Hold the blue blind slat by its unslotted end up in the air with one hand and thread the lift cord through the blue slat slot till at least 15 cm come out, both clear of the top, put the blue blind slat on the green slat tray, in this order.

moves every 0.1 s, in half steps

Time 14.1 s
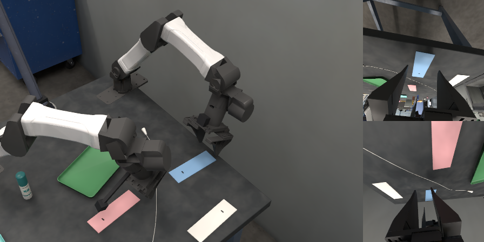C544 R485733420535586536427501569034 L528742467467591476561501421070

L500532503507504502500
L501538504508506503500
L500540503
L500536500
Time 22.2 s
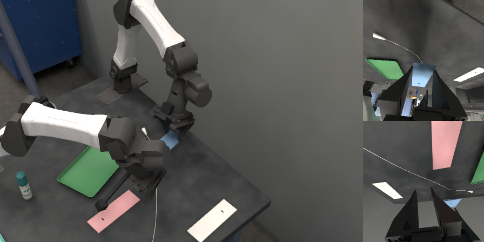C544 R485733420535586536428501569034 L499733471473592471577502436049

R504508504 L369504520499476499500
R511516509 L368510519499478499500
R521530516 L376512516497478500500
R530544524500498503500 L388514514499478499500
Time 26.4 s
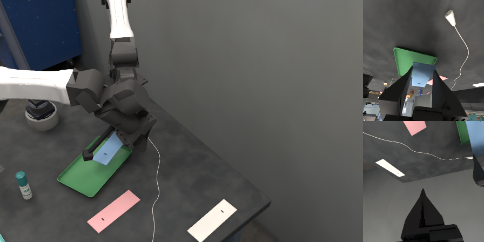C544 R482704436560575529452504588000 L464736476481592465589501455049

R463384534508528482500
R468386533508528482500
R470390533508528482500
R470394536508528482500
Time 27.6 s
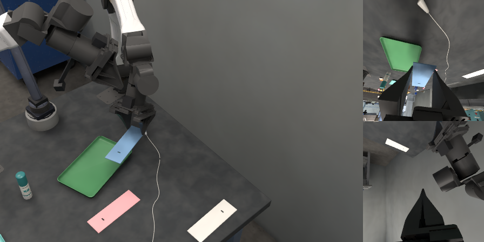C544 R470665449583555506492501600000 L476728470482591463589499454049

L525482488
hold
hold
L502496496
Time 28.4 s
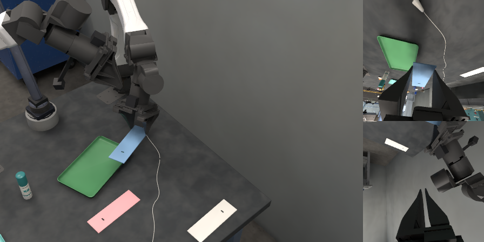C544 R470666449583555507492500600010 L477727470482591463589499454049

R519578474494480514500 L451530526501500501500
R528608466492474518500 L438536530501498501500
R531622463492470521509 L437540529
R533630462491468522500 L448534523
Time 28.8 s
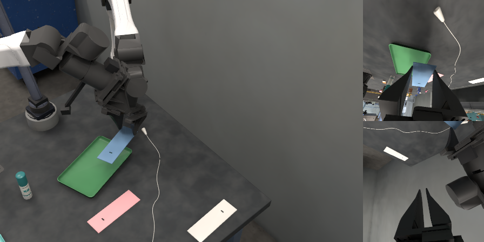C544 R474683443575564516476503597015 L467734475481592464589500454049

R531634460489468524507 L464524517
R534634460489470524500 L483512508
R535634462489468524505
R535636462491466525500
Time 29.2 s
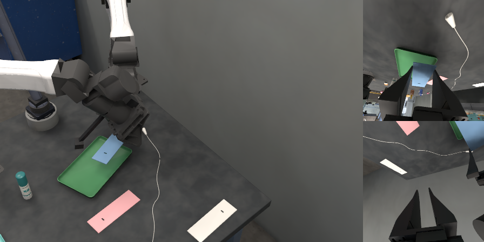C544 R480705437562574524458505591025 L464736477481592464589501454049

R535632462491466525500
R537626460492468524500
R540624461491470522500
R540620463492472521500
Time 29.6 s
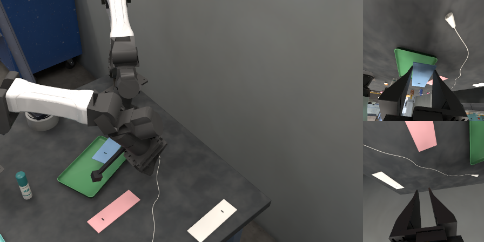C544 R487726430547583530441504581025 L464736477481592464589501454049

R535612467492474521500
R524590473495480518500
R512566481497486514500
R500538489
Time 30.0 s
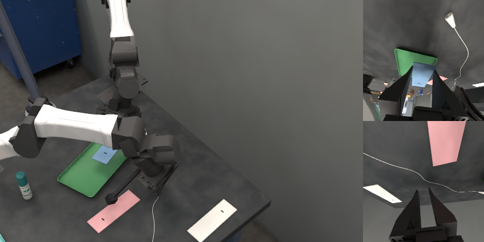C544 R491740426536588532432501574025 L464736477481592464589501454049

R499518496
hold
hold
R500512500501498501500
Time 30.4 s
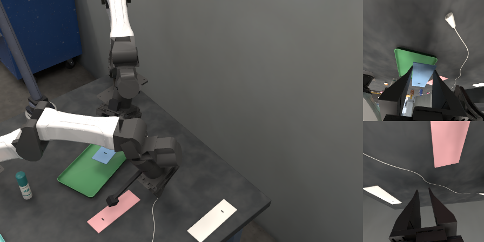C544 R491741426535588532432501573025 L464736477481592464589501454049

R501522504
R502534509
R501546507500500503500
R500544508
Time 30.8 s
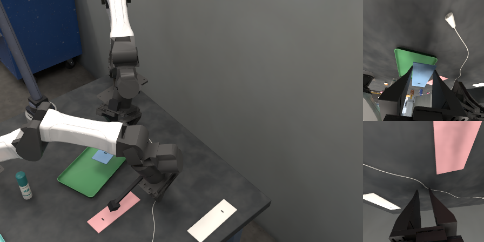C544 R491747427533589532432499573025 L464736477481592464589501454049

R500532508
R503524506
R501524504
R503524506
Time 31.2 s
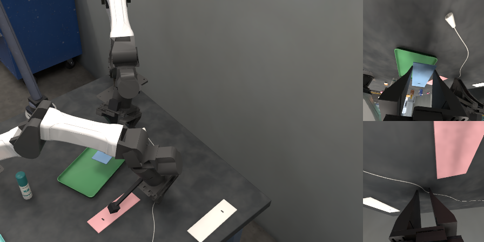C544 R491749427534588532432500573025 L464736477481592464589501454049

hold
R501524504
hold
hold
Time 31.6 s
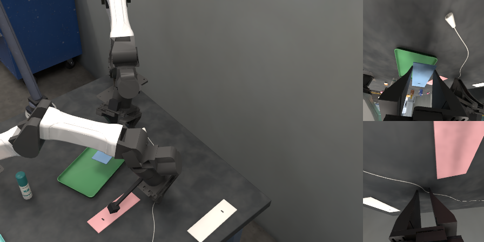C544 R491749427535588532432500573025 L464736477481592464589501454049

R503524506501498501475
hold
hold
hold
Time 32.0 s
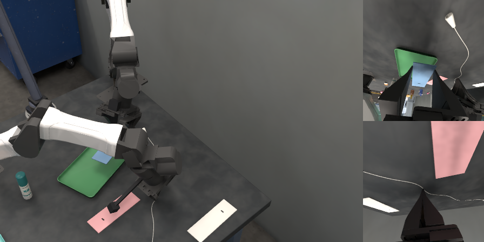C544 R491749428534588533431499573000 L464736477481592464589501454049

hold
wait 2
R500514500
R503504500
R501486501
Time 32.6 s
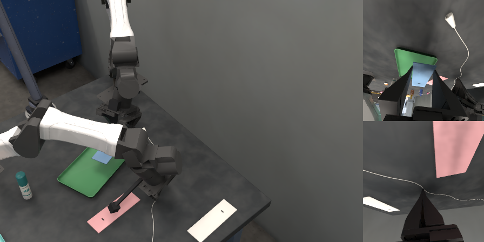C544 R492749428535588533431499573000 L464736477481592464589501454049

R501468499
R501460501
R504460504
hold
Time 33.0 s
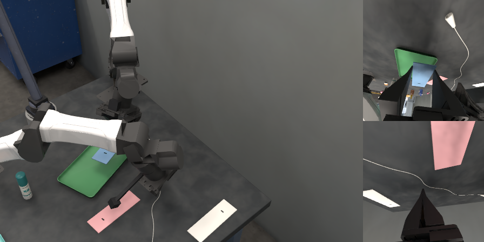C544 R492743428534588533431499573000 L464736477481592464589501454049

hold
R497502500
hold
R499506501499500501520
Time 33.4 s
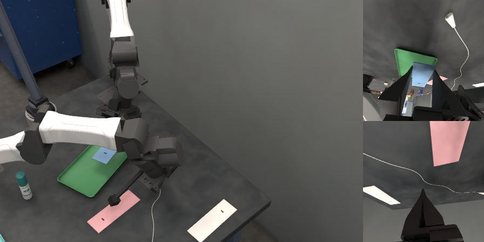C544 R492741428534588533431499573000 L464736477481592464589501454049

hold
R497510500
R499512501499500501500
R500514506
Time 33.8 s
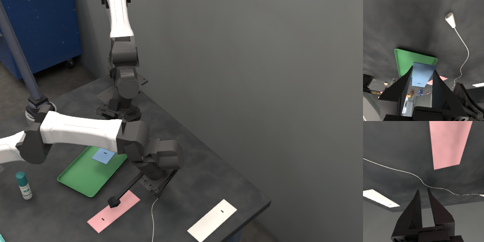C544 R492743428533588533431499573020 L464736477481592464589501454049

R503516503
R503522503
R501528501
R500528503
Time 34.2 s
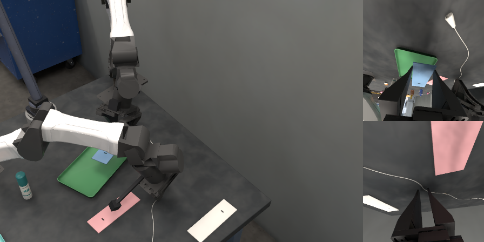C544 R492748428533588533431499573020 L464736477481592464589501454049

R500526503
R501526501
R501528501
hold
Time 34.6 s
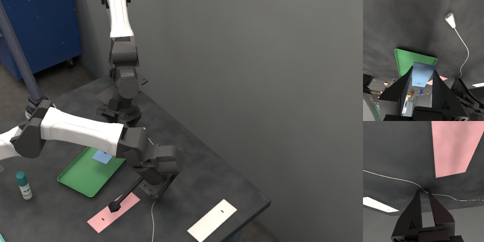C544 R492749428534588533431500573020 L464736477481592464589501454049

hold
R501526501499500501480
hold
hold
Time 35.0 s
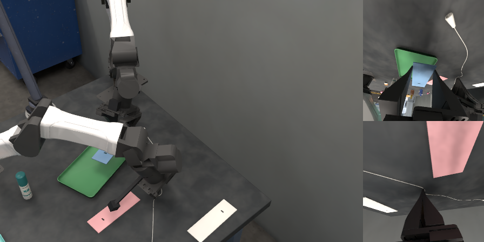C544 R491749429534588533431499573000 L464736477481592464589501454049

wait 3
R504516496
R504508496
R503498497
R503486497
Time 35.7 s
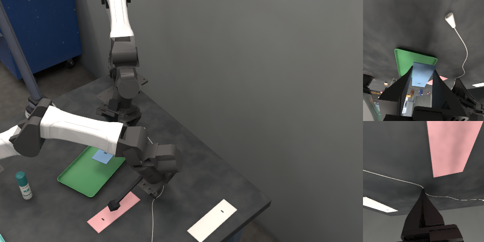C544 R491749429534588533432499573000 L464736477481592464589501454049

R501478501
R500476497
R499478499
R497482500
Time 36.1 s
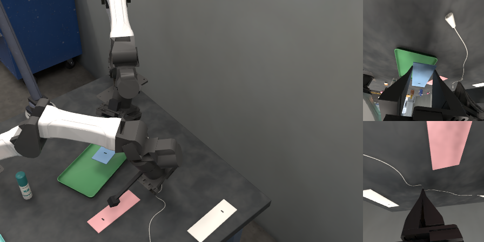C544 R491744429534588533431500573000 L464736477481592464589501454049

R497488500
hold
R500502500
hold
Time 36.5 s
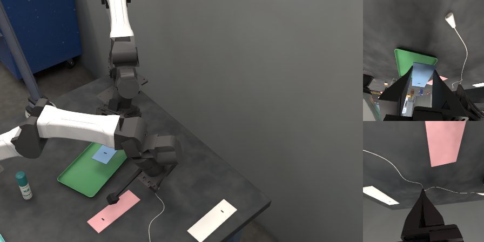C544 R491742429534588533431500573000 L464736477481592464589501454049

hold
R500498500
R499488501
R496472504500502500500
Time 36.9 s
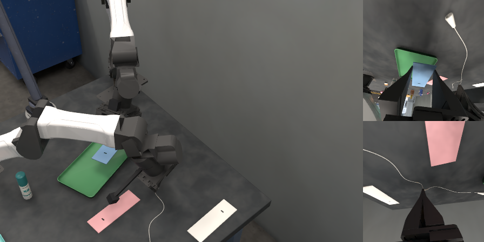C544 R491741429534588533431500573000 L464736477481592465589501454049

R493454507500506497500
R487434509502508496500
R484408512503512492500
R478390515503516489500
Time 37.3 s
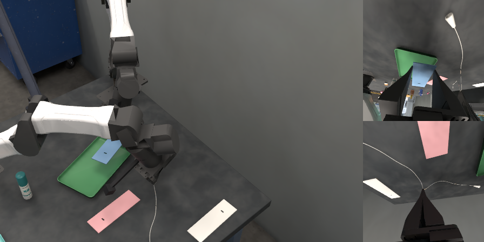C544 R490732430537587532434500575000 L464736477481592465589501454049

R477380519505520485500
R471378524506524483500
R468382527509526481500
R465386530508528479500
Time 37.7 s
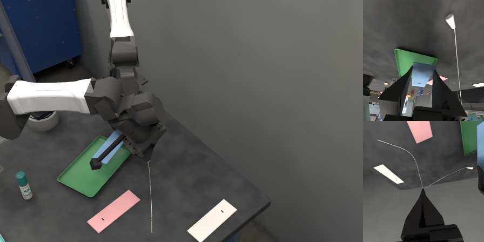C544 R485711434549582530445503583000 L464736477481592465589501454049

R466386528508528479500
R466388528508530479500
R469388529509530478500
R468390527509530478500
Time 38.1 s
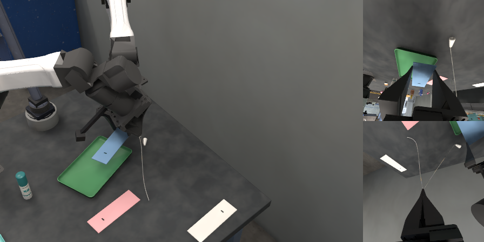C544 R480695438562575525458504591000 L464736477481592465589501454049

R468394527509528478500
R465406530508528479500 L502496496
R463422531508528479500 L509492492
R468434530509526481500 L526476484
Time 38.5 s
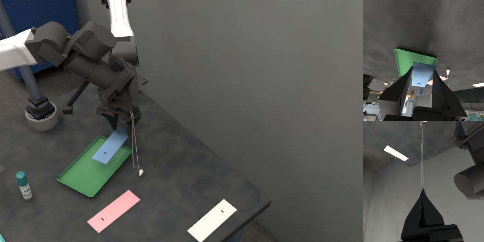C544 R474676444575564516477503597000 L465736477481592465589501455049

R472442526508524482500 L546460471
R478446523506522483500 L562452461496502498500
R481448520505518487500 L567452460
R482456516503514489500 L556460470
